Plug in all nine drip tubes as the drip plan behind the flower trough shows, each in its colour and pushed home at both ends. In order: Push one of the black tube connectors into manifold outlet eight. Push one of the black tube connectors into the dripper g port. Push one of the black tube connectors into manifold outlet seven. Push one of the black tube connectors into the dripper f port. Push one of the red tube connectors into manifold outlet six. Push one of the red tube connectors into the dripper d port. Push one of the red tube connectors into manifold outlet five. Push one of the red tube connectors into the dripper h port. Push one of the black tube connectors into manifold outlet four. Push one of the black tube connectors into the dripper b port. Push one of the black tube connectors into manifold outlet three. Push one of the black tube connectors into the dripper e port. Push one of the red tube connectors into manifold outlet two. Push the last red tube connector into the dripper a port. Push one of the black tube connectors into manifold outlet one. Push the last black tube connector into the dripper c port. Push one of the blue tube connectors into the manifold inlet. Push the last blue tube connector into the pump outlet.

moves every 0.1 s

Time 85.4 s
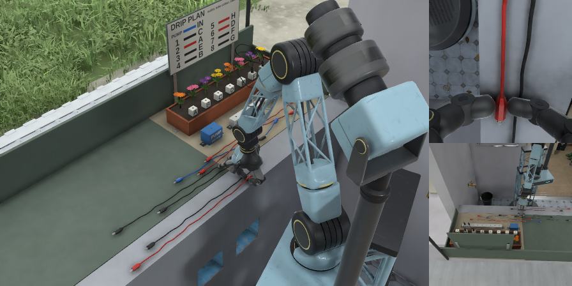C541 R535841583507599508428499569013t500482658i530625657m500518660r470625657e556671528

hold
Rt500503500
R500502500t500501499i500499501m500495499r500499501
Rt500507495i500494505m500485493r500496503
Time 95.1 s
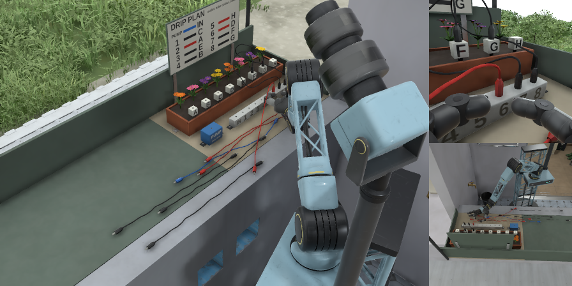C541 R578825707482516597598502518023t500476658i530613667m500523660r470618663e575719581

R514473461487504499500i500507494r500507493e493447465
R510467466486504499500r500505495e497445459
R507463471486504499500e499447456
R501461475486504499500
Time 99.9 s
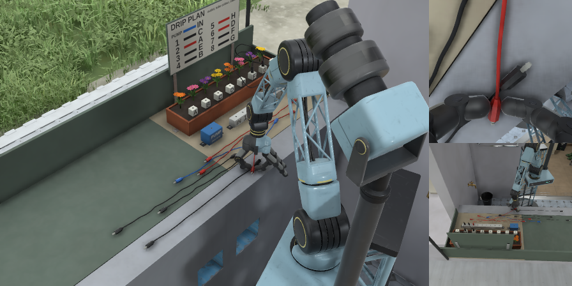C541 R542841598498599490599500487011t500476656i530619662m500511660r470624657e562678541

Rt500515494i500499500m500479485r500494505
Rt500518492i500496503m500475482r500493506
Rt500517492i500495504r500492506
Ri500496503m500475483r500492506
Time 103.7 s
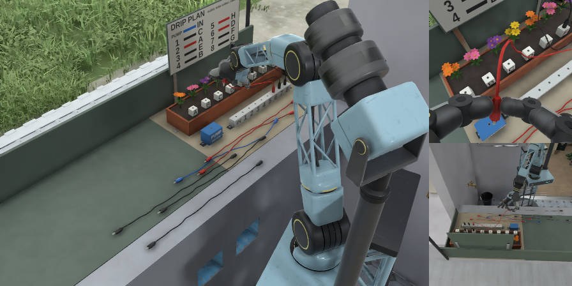C541 R513768660478571566597515517006t500480657i530601674m500509660r470595676e563665518

R512497564523496502500
R525511563523497502500e511520546
R525521559522498503500e506526551
R517527557521498503500
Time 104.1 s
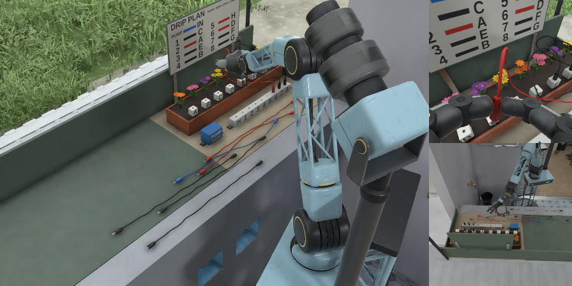C541 R520769687473548583596510526006t500480657i530601674m500509660r470595676e566674536

R508532550520498502500
R503536542519498501500
R501538536518499501500
R499545526517499502500
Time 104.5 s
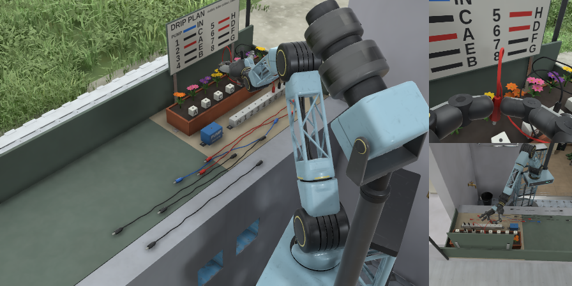C541 R522782706470525592595503531006t500480657i530601674m500509660r470595676e563689556

R499550515516500502500
R501545506510500502500
R500532501505500501500
R501517499
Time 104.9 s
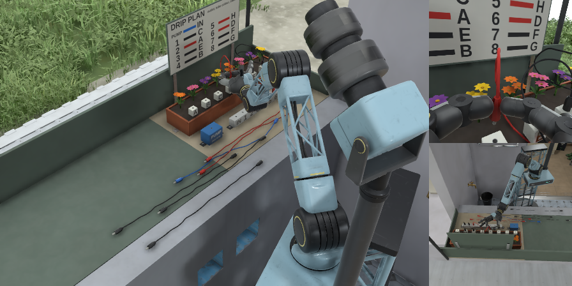C541 R522798710469511594595500532006t500480657i530601674m500509660r470595676e560704570

hold
hold
hold
hold
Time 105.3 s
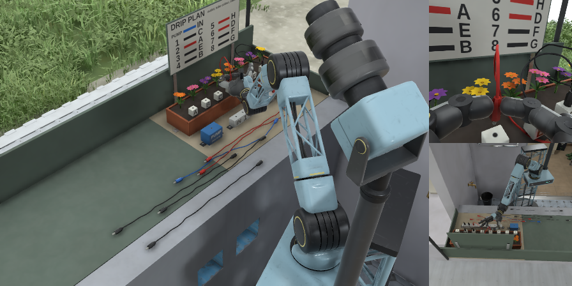C541 R522800710469510594595500531006t500480657i530601674m500509660r470595676e559706571

R501506499502500497500e493505502
R501511498504500495500
R500512499504500496500
R500508500502500499500
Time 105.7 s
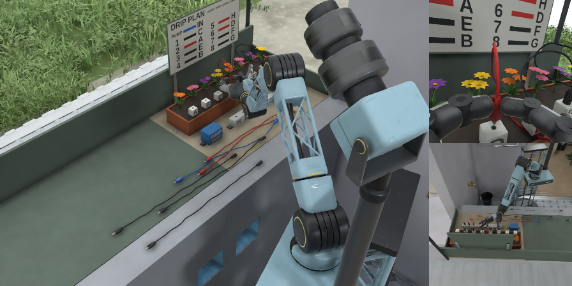C541 R522804710469508595595494531006t500480657i530601674m500509660r470595676e557708572

R500506500
R500506500
R499505499
R500505500
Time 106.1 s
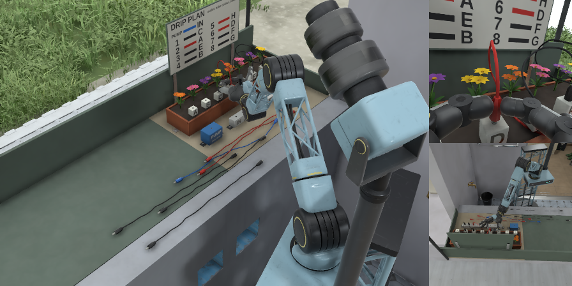C541 R522806710469507595595495531006t500480657i530601674m500509660r470595676e556710573

R500504500
hold
hold
hold
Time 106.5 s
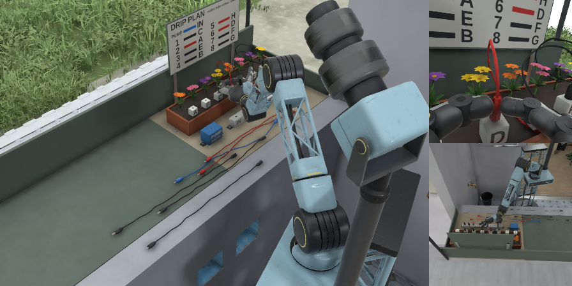C541 R522806709469507595595495531006t500480657i530601674m500509660r470595676e556710573

R500504500
R500507500
R500509500
R500512500
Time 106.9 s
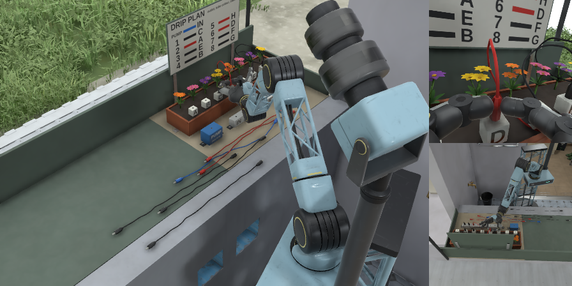C541 R522807709469507595595495531006t500480657i530601674m500509660r470595676e556711574

R500514500
R500515500
hold
hold
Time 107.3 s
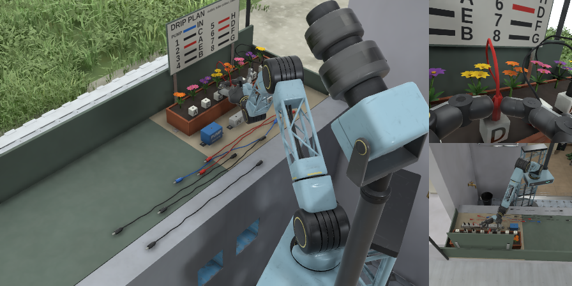C541 R522808710469507595595495531006t500480657i530601674m500509660r470595676e556712575

hold
R500504499
R500499499
R500498499
hold
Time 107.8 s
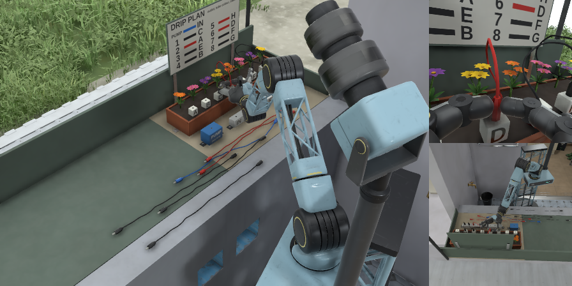C541 R522808710469508595595495531006t500480657i530601674m500509660r470595676e556711574

hold
R500500499
R500502499t500513493m500479486
Rt500505498m500492496
Rt500499500m500499500
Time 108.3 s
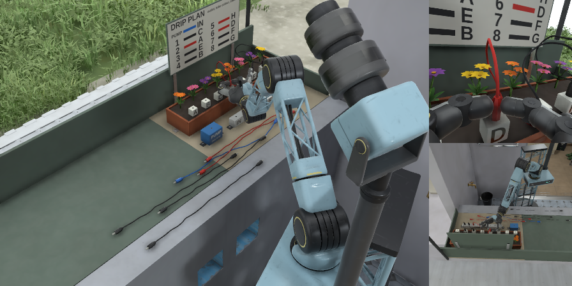C541 R522808709469507595595495531007t500479657i530601674m500510661r470595676e556712574

R500501500m500500499
R500500500t500499499m500500499
R500499500t500499499m500500499
R501498498t500497499m500502499
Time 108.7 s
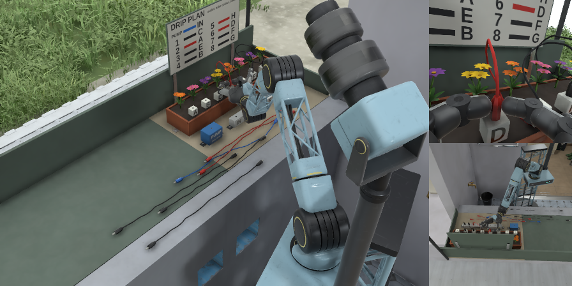C541 R522808709469507595595495531011t500477657i530601674m500511661r470595676e556711574

R504495489t500494500i500508495m500508499r500510495
R507491479499500500500t500493500i500514491m500512499r500517491
R510484471495501501500t500497501i500514491m500509500r500517491
R511478468491502502500t500500501i500514490r500516490
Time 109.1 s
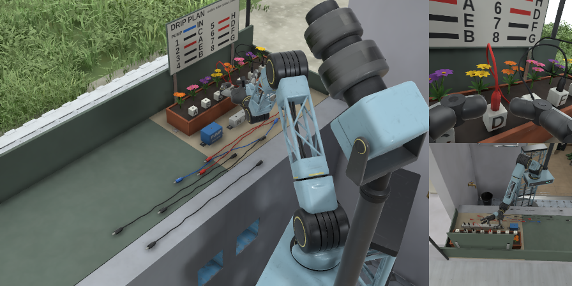C541 R525803700470511595595497531026t500472657i530613666m500521660r470610668e558704569

R510472471485503503500t500503501i500512491r500514490
R508470475480504504500i500509492r500512491
R505472474477504505500t500503500
R501475469475505506500i500503497
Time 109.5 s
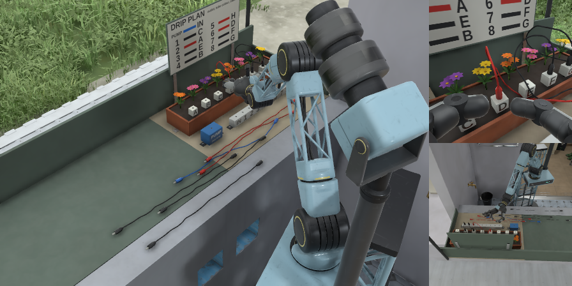C541 R528794690473531591596509525024t500474658i530620661m500522660r470623658e564686552

R496483463475506506500t500502500i500503497r500501498
R490491459475506506500i500503497r500502498
R486500458475507507500i500503497
R483505457475508507500i500503497r500503497
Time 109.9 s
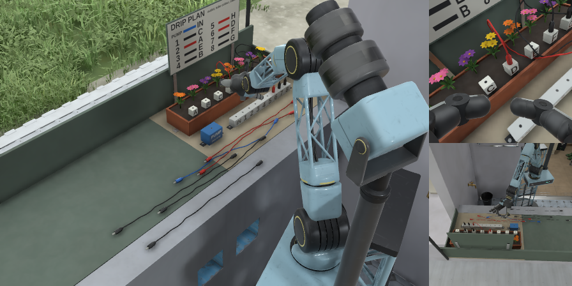C541 R523791671476561576596528507022t500476658i530618663m500522660r470622660e566674536

R481509456476509507500i500503497r500504496
R479511456476510506500i500503497
R478514455476511505500i500503497r500503497e479495483
R477516455477512505500
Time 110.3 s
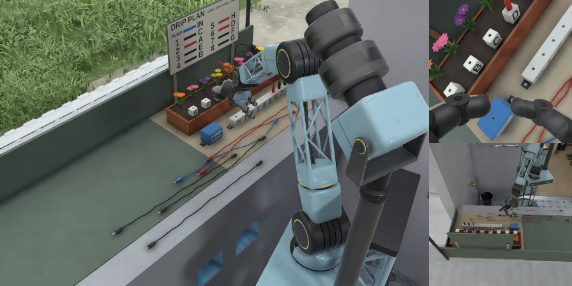C541 R515796652480581555592536482022t500476658i530616665m500522660r470621660e560670527

R478519454477513503500i500505496
R475521453477514502500i500506495
R474523452477514501500r500503497
R474525451478514500500i500505496
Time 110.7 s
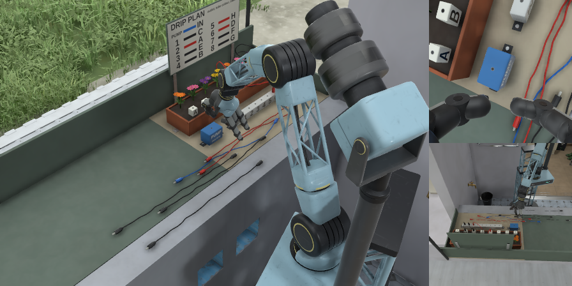C541 R505805631485594531584529453022t500476658i530619662m500522660r470620661e550670523

R475529452477513498500i500505496e477510508
R475534453477513497500i500505496r500503497
R480541464478512497500i500504497
R486545477480510497500r500503497
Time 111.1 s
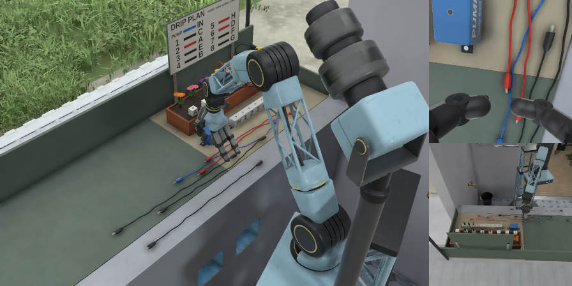C541 R496820613491600504574509433022t500476658i530624658m500522660r470618663e540676528

R493542489485507498500r500503497
R498534497491504499500r500503497
R500519499496501500500
R500508500r500505496
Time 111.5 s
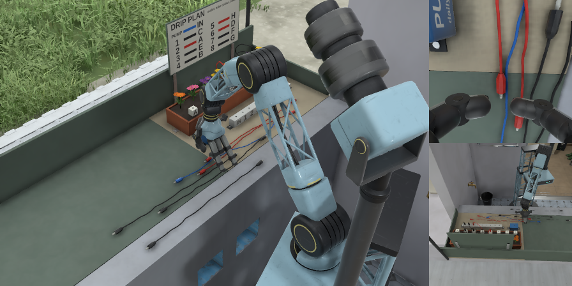C541 R494831611493599492570500429022t500476658i530624658m500522660r470615665e534684538

Rr500506495
R500500500
Rr500505496
R503507503500499500500r500505496
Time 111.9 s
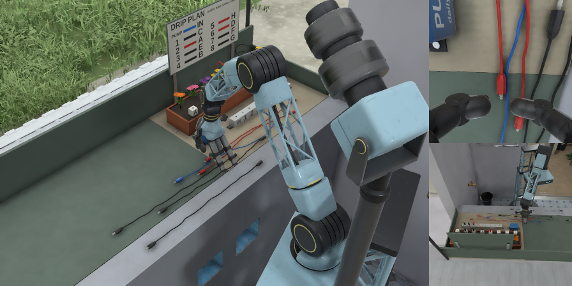C541 R494832611493599492570500429022t500476658i530624658m500522660r470620661e534684538

R508516507500497500500r500505496
R508520507500497500500r500504497e503509515
R504516504
R501511500
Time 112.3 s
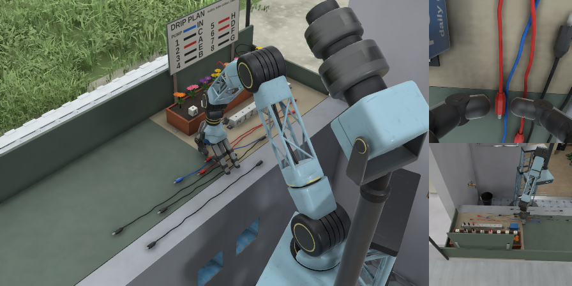C541 R497839614493599492573500431022t500476658i530624658m500522660r470624658e535688544

R499509499
R500507500
R500505500
R500503500
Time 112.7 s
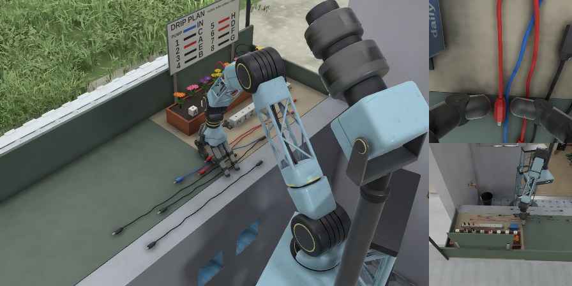C541 R497841614493599492572500431022t500476658i530624658m500522660r470624658e534689545

hold
hold
Rt500504500m500496500
hold
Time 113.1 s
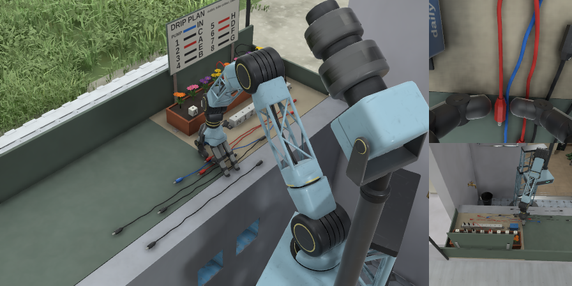C541 R497841614493599492572500431020t500478658i530624658m500521660r470624658e533689545

Rt500504500m500496500
Rt500503500m500496500
Rt500503501m500496501
Rm500496501
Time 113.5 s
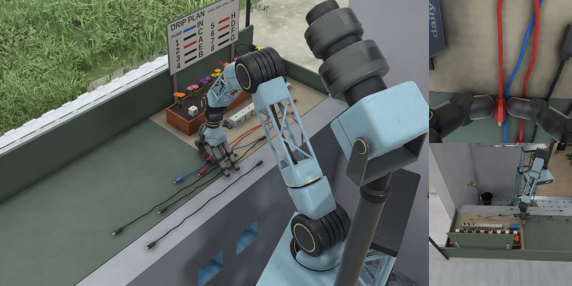C541 R497841614493599492573500431012t500481658i530624658m500517660r470624658e533689545

Rt500503500m500496500
Rt500503498i500499500m500493497r500500499
Rt500509494i500497503m500483490r500497503
Rt500515490i500493506m500474483r500493505
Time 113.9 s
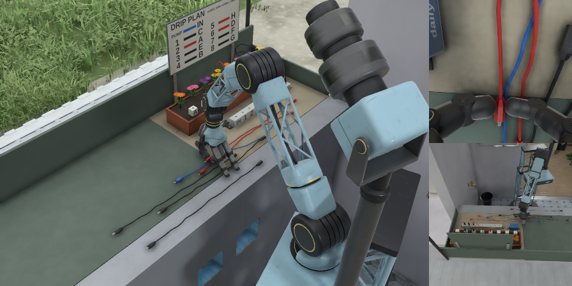C541 R497841613493599492572499431008t500483657i530623659m500515659r470621661e533689545

Rt500516491i500491508m500474483r500492506
Ri500490508m500474483r500492506
Ri500490508r500492505
Ri500488509r500492505
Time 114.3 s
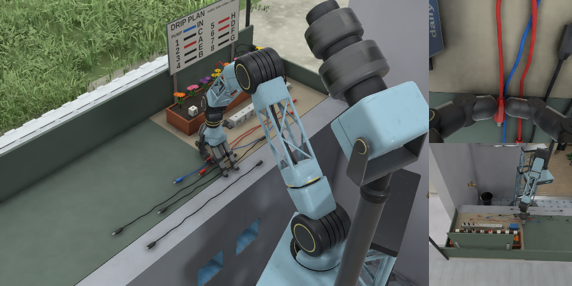C541 R497841613494599491572498431007t500484656i530619662m500514659r470612667e533690545

Rt500515491r500492505
Ri500489508m500473483r500492505
R499502501r500492505
R499494501r500492505
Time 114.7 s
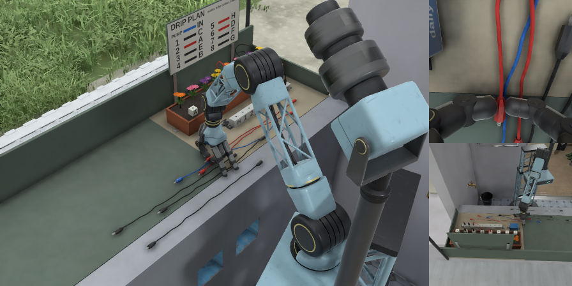C541 R497840613495599491572497431007t500484656i530615665m500514660r470607670e532690545

R498482501502499503500t500516491m500473482r500492505
R499465500502498503500r500492504
R502450498502497503500
R505439495501496502500
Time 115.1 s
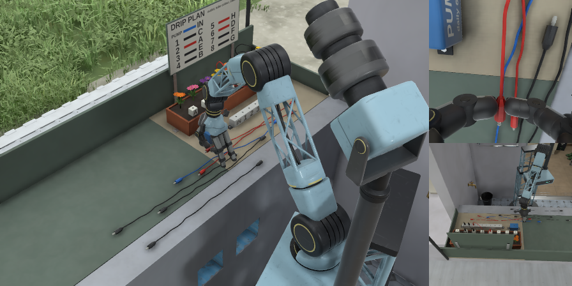C541 R497824613492599493575501433006t500485657i530604673m500514660r470597675e537683538

R507434492501495502500r500496501e527471468
R510432489501494501500
R514432487500494501500
R516432485500495501500
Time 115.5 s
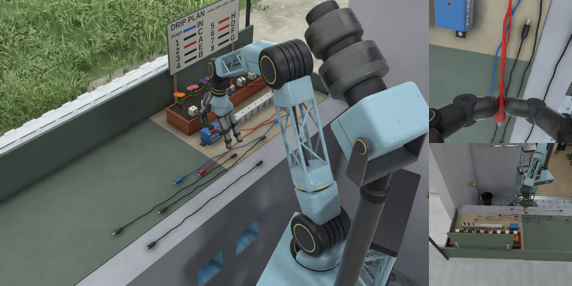C541 R502796608490599494580504440006t500485657i530603673m500514660r470594676e548671523

R518433484500495500500
R518433483501494500500
R517434482501494499500
R518434483501494499500
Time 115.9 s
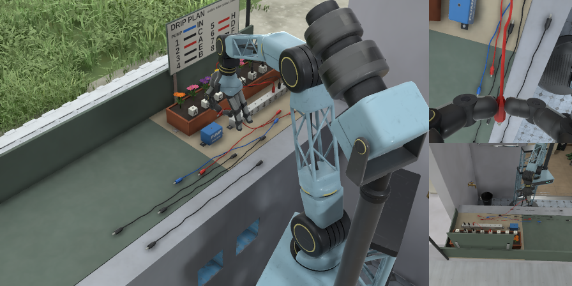C541 R509768601491599496584506446006t500485657i530603673m500514660r470594676e559662506

R518433483501495499500
R517433484502495499500
R515433484502494498500
R514432485502494498500
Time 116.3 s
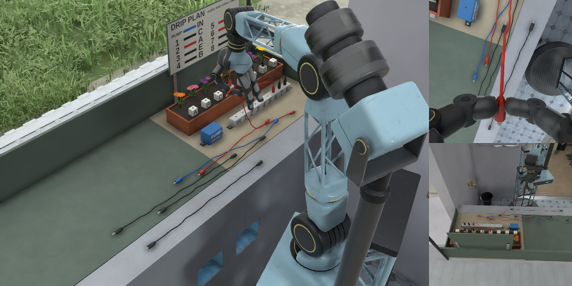C541 R516740594492600499588507453006t500485657i530603673m500514660r470594676e568658491

R514432486503495498500
R516432490504495497500
R519435497505494497500
R522458517506494497500
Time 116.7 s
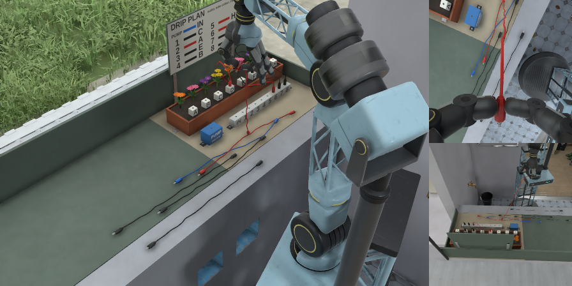C541 R523713591495600506592507461006t500485657i530603673m500514660r470594676e574656483

R525489539506495497500
R524517553507495497500
R521534557508495497500
R519540554510495497500
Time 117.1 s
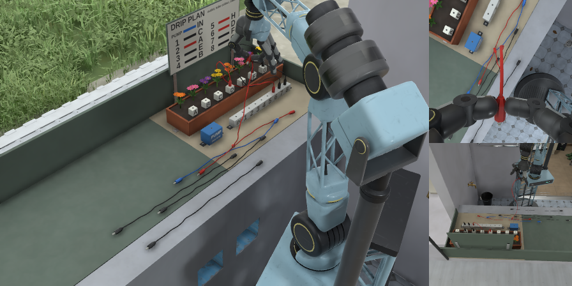C541 R533720612498599516595507469006t500485657i530603673m500514660r470594676e571657490

R518542554512495497500
R517543555513496497500
R518542554514496497500
R517542554515495497500e497505521
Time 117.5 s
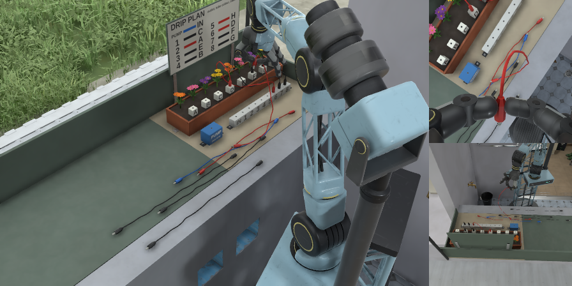C541 R541738635500595532597507477006t500485657i530603673m500514660r470594676e567659500

R517542554516495497500
R518543553517495497500
R516544553518495498500
R516544553520495498500
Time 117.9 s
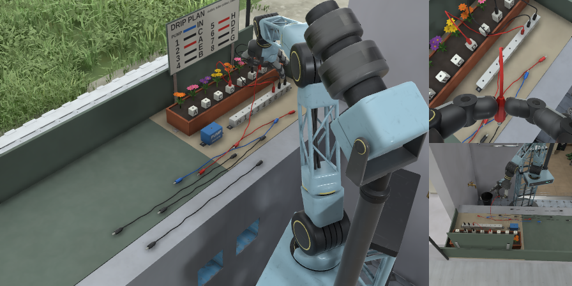C541 R547753655501587549599508486006t500485657i530603673m500514660r470594676e565663511

R517544553521495498500
R517544552521495498500
R517544552521494499500
R516545552522494499500
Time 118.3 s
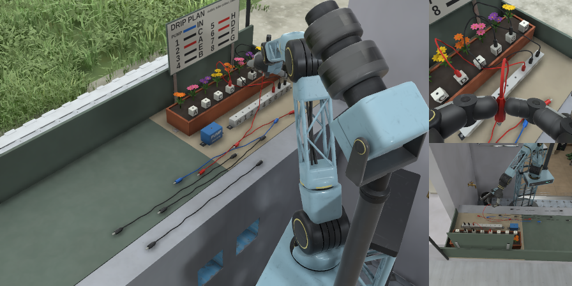C541 R555773680497568574600507497006t500485657i530603673m500514660r470594676e564669526

R517545551523494499500
R513543547522494500500e511532555
R513541543521494501500e510536555
R511539540520493501500
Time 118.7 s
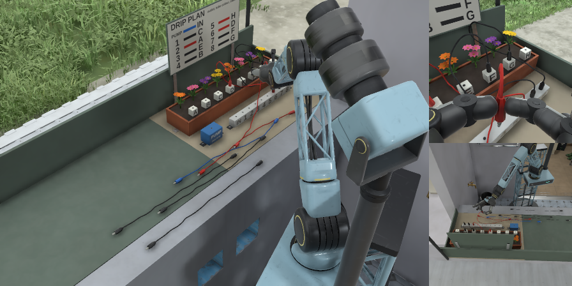C541 R561790700491544589600505508006t500485657i530603673m500514660r470594676e569681548

R511539535519494500500
R510538532518494500500
R508540527517494501500
R506544521516494501500
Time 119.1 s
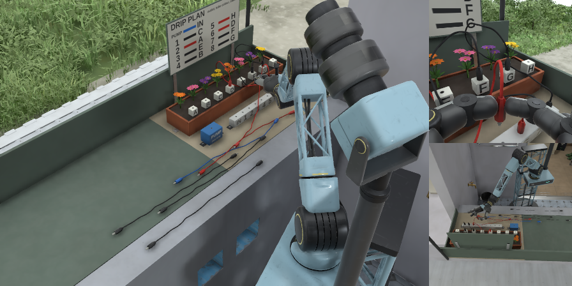C541 R565805713483522596599502517006t500485657i530603673m500514660r470594676e573700568

R505547514515495501500
R501540506510497501500e510545530
R500530501e507529518
R500515499
